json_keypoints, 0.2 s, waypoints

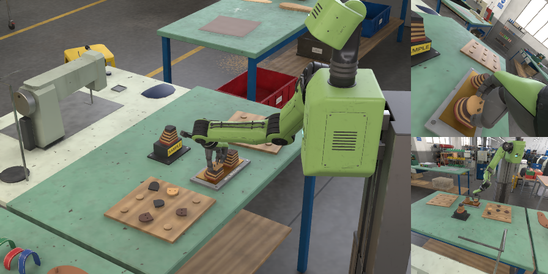R 383 -561 66, -1 0 -100, -50 -87 0, 39, tips 14 18 124, 24 73 125, 7 73 125, -10 43 56. Base. Camera 292 1370 1283, 6 -87 -49, -100 -6 -1
{"arm": {"points": [383.5, -560.5, 186.5, 397.7, -535.0, 66.4, 368.1, -586.5, 66.6], "thumb": [14.4, 18.3, 124.2], "index": [23.6, 72.7, 125.1], "middle": [6.9, 72.9, 124.9], "ring": [-9.8, 42.7, 55.7]}, "base": [0.0, 0.0, 0.000]}

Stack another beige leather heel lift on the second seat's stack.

{"arm": {"points": [383.6, -561.2, 177.6, 394.3, -541.4, 57.6, 372.0, -580.2, 57.6], "thumb": [17.4, 49.3, 115.2], "index": [21.6, 57.5, 121.4], "middle": [6.2, 55.9, 119.0], "ring": [-9.8, 42.8, 55.6]}}
